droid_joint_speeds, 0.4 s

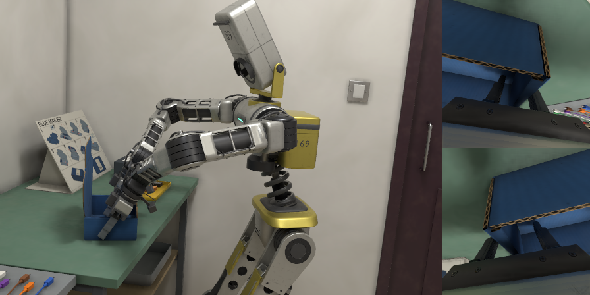R joints 85 33 -115 100 46 -58 -91, 513 -128 824, 50 1 -86, 1 100 1, 70. L joints 84 27 -112 98 44 -62 -90, 518 95 829, 53 0 -85, 1 100 0, 44. Torso joints 410. Base. Camera 457 1539 1376, -18 -96 -19, -98 17 7

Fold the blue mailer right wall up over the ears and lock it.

[0.18, 0.09, 0.07, 0.19, 0.17, -0.14, -0.08, 0.37, 0.11, 0.07, 0.04, 0.16, 0.08, -0.08, -0.03, 0.60, 0.001, 0.000, 0.000, 0.000]
